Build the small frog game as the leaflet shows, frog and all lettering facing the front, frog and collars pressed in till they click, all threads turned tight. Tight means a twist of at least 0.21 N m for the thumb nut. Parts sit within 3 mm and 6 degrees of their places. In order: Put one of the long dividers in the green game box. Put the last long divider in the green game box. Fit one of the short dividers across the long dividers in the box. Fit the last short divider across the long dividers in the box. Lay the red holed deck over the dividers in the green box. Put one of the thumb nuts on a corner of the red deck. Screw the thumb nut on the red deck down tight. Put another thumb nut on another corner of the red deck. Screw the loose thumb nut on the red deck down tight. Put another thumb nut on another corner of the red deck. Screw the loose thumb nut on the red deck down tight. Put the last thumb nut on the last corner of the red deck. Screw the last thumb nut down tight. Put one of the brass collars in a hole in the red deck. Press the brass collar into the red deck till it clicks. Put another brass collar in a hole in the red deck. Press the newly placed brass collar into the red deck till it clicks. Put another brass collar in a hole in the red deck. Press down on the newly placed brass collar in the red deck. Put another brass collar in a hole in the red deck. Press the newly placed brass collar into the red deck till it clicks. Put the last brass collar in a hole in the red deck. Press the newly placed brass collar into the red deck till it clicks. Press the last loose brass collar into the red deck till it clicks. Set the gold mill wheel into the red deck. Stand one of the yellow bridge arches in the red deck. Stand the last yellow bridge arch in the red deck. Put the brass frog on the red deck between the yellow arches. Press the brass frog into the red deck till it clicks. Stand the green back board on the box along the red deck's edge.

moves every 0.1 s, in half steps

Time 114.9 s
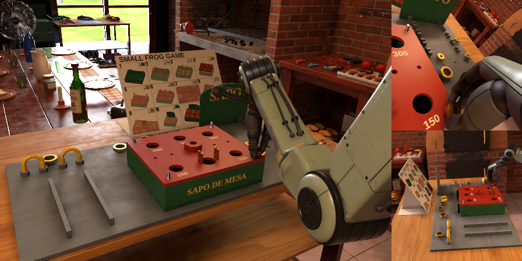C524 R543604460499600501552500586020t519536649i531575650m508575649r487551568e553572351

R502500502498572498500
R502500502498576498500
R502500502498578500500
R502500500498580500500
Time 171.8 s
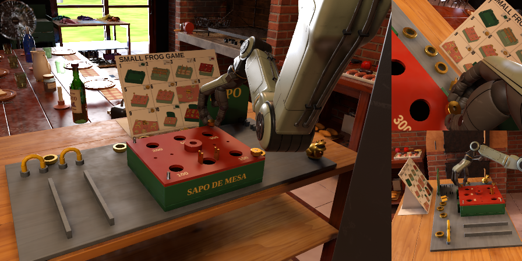C524 R516604508500600500429500571019t519536648i531574650m508575649r487550570e546568407

R500500500500570500500
R500500500500566498500m500496498r500501498
R500500500502564498500
R500500500502566500500
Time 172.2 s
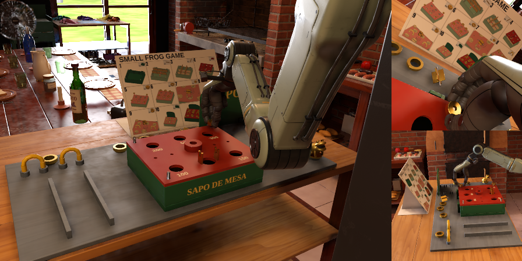C524 R516604508500600500474500597019t519536648i531575650m508575649r487551567e542572399

R500500500500566500500
R500500502500564498500
R500500502500566498500
R500500500500568500500
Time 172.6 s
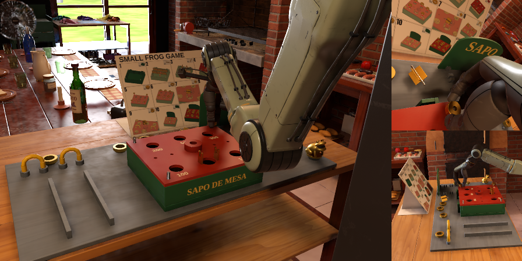C524 R516604508500600501525500597019t519536648i531574650m508575649r487551567e536572398

R500500502498570500500
R500500502498572498500
R502500502498576498500
R502500502498578500500
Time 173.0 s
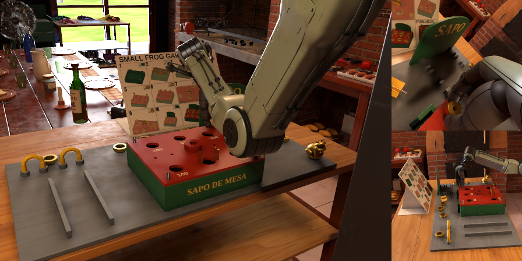C524 R516604508500600501572500569019t519536648i531574650m508574649r487551567e528567406

R502500502498578500500
R502500500498578500500
R502500500498574500500
R502498500498548500500
